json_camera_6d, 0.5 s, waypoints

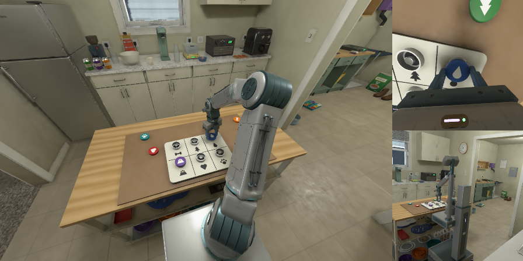R 100 32 827, 4 77 64, 83 -38 40, 58. Base. Camera 651, 0 -73 -69
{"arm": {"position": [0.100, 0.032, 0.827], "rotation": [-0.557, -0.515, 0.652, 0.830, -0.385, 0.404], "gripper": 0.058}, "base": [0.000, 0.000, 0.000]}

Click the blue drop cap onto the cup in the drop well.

{"arm": {"position": [0.099, 0.041, 0.835], "rotation": [-0.559, -0.564, 0.608, 0.829, -0.379, 0.411], "gripper": 0.049}, "base": [0.000, 0.000, 0.000]}
